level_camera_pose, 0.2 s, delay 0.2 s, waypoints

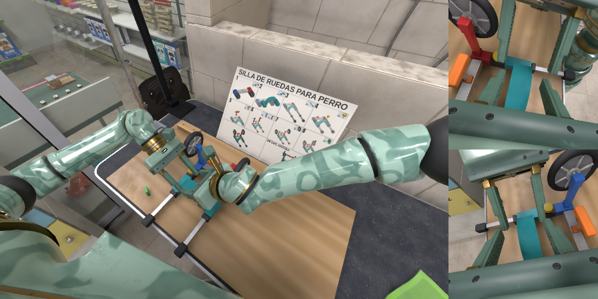R -83 457 261, -61 66 45, 60 1 80, 66. L -109 475 280, 62 65 -44, -58 0 -82, 56. Base. Head 22 50. Camera 599, 0 77 64, 100 0 0
R479614315439566545560501580066 L473619320562565456442500418056 B500500500 E500500

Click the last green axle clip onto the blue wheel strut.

R479614315439565545560500580066 L464616321570565469459500409056 E499500
